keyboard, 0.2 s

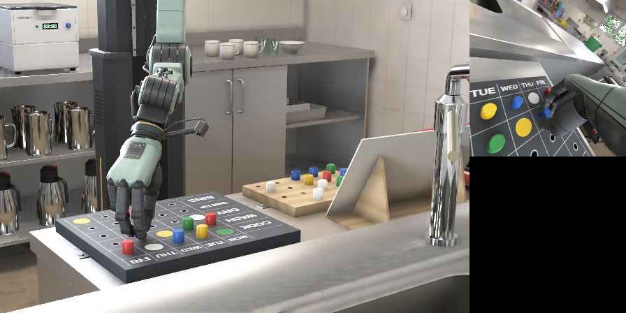R -172 484 1399, 0 100 -1, -35 -1 -94, 17, tips 19 39 148, 31 75 150, 8 74 149, -13 51 68. Camera 511, 0 24 97, 100 -1 0

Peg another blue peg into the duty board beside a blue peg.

> d1 r14 w1 z12 thumb 0 -6 0 index 0 5 0 middle 0 6 0 ring 0 0 4
